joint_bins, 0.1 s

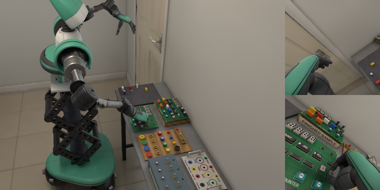R joints 25 87 -67 121 6 -36 87, 372 -338 20, 6 1 -100, 100 -6 6, 0, tips 15 35 123, 16 57 125, 7 45 63, -10 43 56, -22 42 51. L joints 83 68 -50 134 74 -97 59, 397 203 390, 0 0 -100, -100 0 0, 96, tips 15 12 123, 21 -106 124, 4 -106 125, -13 -107 122, -28 -104 102. Torso joints 300. Base. Camera 30 -1479 1119, 23 77 -59, 96 -27 2

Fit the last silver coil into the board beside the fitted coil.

129 131 129 132 132 126 126 0 126 118 134 126 138 135 128 128 128 128 128 128 128 128 128 128 129 128 129 129 128 128 255 128 128 128 128 128 128 128 128 128 128 128 128 128 128 128 128 128 128 128
